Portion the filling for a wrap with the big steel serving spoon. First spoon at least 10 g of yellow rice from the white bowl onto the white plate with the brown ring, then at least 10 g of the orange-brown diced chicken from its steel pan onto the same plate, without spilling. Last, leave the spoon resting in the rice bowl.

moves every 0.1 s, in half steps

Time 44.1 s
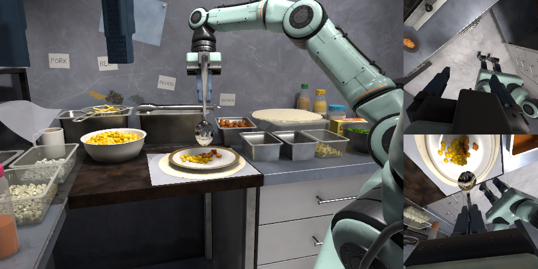C514 R501529451501592462600500501011e561482428 L472501318500600500553500585094e529468276

R444480479533478503500
R436490492531478503500
R430496503531476505500
R429500510531474505500
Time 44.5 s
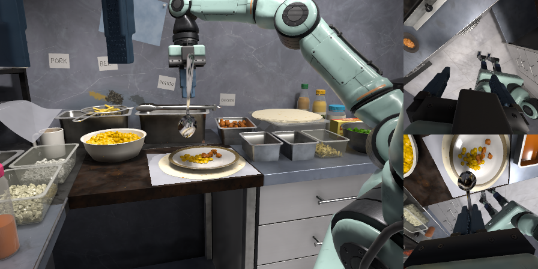C514 R490526448503598482599500516011e552483423 L472501318500600500553500585094e529468276

R431502513532474507500
R434504515530474507500
R436504518530474509500
R437508522528474512500
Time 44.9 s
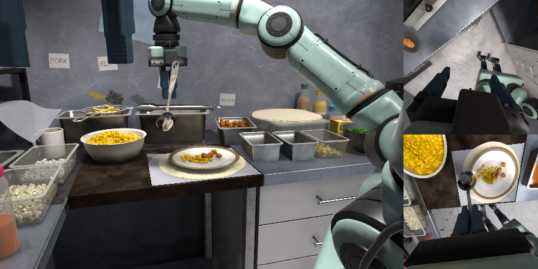C514 R477526451499600502594500533011e543488419 L472501318500600500553500585094e529468276

R439510524529474514500
R439516526529474514500
R440520530529474514500
R443530534527474516500
